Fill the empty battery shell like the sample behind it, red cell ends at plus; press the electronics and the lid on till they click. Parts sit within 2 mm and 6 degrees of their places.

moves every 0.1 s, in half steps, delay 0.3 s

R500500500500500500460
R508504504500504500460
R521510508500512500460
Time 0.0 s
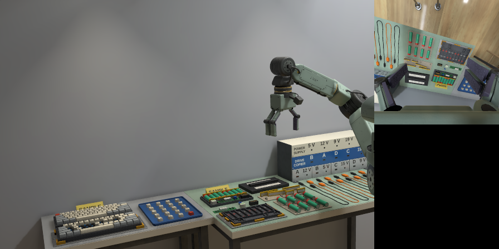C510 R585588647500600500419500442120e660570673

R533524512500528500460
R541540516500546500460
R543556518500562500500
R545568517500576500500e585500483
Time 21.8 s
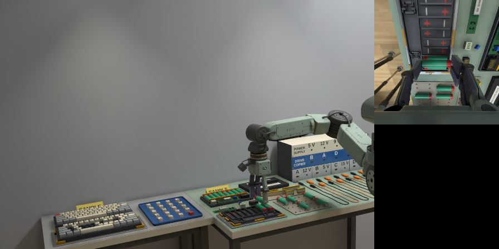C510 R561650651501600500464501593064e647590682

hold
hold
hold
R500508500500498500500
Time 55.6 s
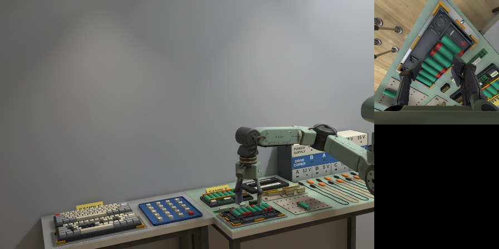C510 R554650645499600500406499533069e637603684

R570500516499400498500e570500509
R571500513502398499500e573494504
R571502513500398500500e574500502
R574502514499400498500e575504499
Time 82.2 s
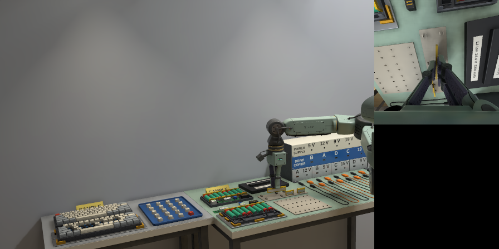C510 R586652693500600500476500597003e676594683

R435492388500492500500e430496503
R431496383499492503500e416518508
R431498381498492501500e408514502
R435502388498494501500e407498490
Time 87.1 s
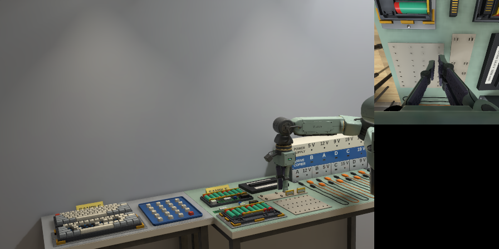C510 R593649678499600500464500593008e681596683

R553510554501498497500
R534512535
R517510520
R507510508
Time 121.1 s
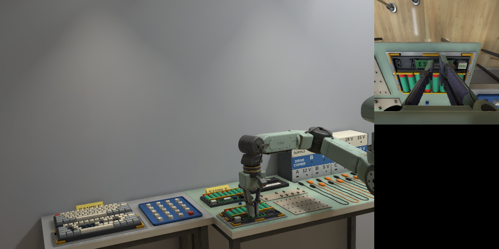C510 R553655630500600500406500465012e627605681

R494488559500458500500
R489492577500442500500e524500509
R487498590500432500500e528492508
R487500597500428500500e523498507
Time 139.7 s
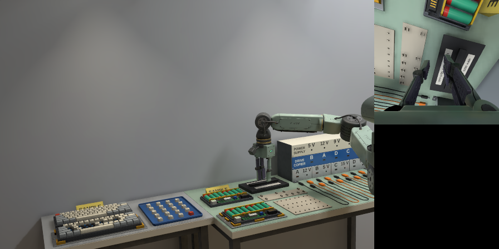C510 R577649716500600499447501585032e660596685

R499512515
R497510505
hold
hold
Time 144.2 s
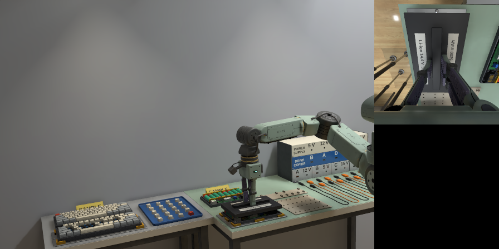C510 R552650642500600500464499593019e634590679

hold
R500504500
R498510501
R498512501
R500510500
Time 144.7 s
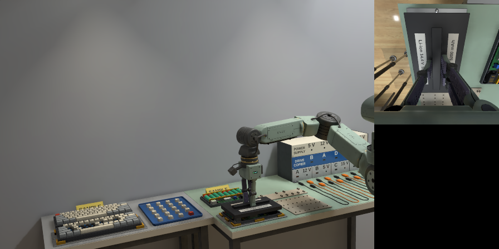C510 R552650642500600500464500593019e634590679

R500510500
R500512500
hold
hold
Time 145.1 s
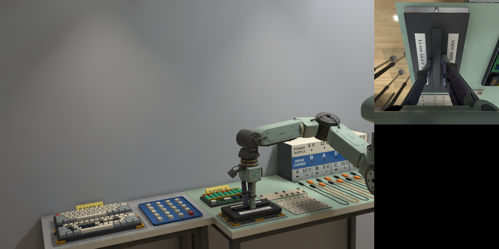C510 R552653642500600500464500593019e634592680

R500514500
R500524500
R500532500
R500536500
hold
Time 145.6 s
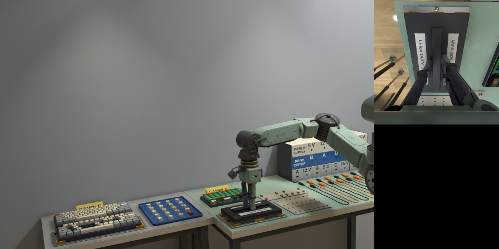C510 R552653642500600500464500593019e633592680

hold
R500518500497500499500
R500500500
R500496500
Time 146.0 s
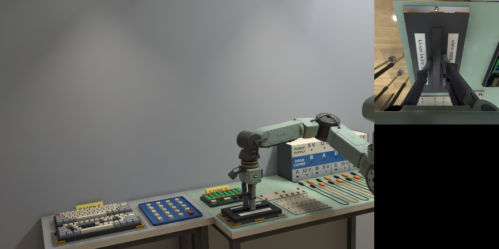C510 R552654642499600501464499593019e633592680

R500494500
hold
hold
hold
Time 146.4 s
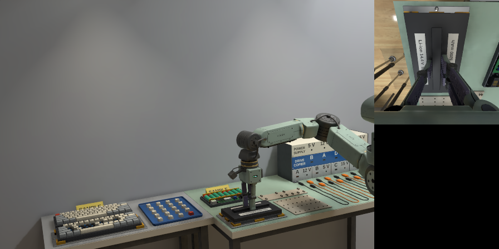C510 R552654642500600500464500593019e634592680

R500498500
R500500500500500500513
hold
hold
hold
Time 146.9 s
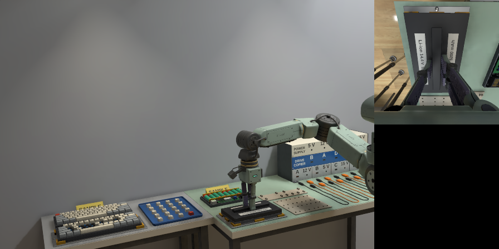C510 R552654642500600500464500593019e634592680

R500498500500500500512
R500478500
R500450500500500500524
R500422500e503472489
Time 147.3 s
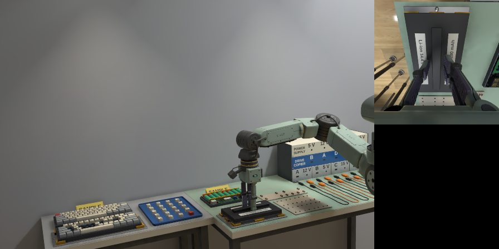C510 R552653642500600500464500593033e634592680

R500408500e494490494
R500412500e492492494
R500432500e493484492
R500460500
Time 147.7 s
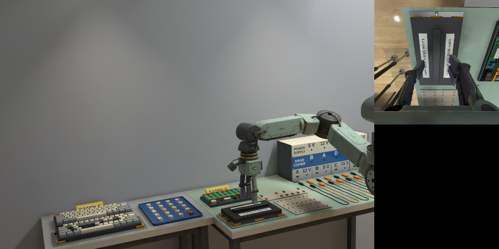C510 R552644642500600500464500593059e634588678

R500486500
hold
hold
hold
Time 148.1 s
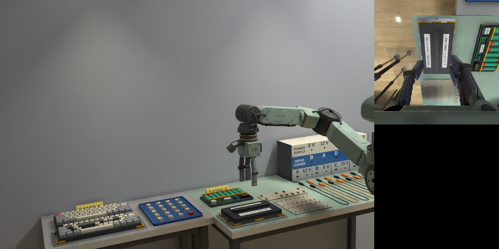C510 R552628642500600500464500593059e633586677

hold
hold
hold
hold
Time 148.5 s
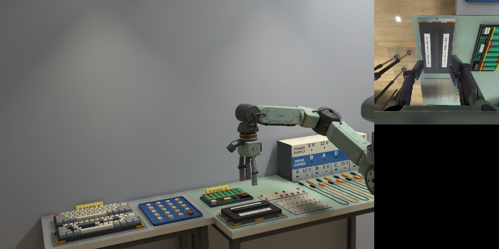C510 R552628642500600500464500593059e633586677

hold
hold
hold
hold
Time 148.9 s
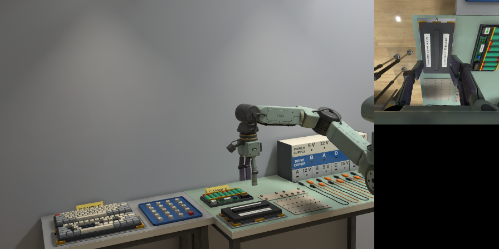C510 R552629642500600500464500593059e633586677

done
